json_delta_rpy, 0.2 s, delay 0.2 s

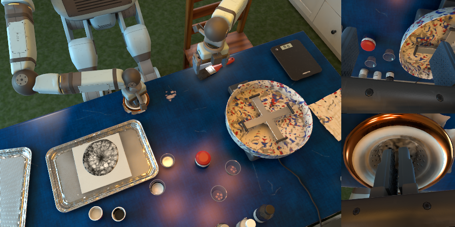R 518 40 32, 0 0 -100, 33 -94 0, 7. L 630 317 313, 1 -2 -100, 0 100 -2, 94. Camera 1213 -14 1160, -45 14 -88, 31 95 -1

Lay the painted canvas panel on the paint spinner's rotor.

{"right": {"position": {"x": 2.9, "y": -4.4, "z": 26.1}, "rotation": {"roll": 0.6, "pitch": -0.3, "yaw": -0.3}, "grip": 0.22}, "left": {"position": {"x": 5.8, "y": -33.3, "z": -20.1}, "rotation": {"roll": -4.3, "pitch": -2.5, "yaw": 1.2}, "grip": 0.79}}
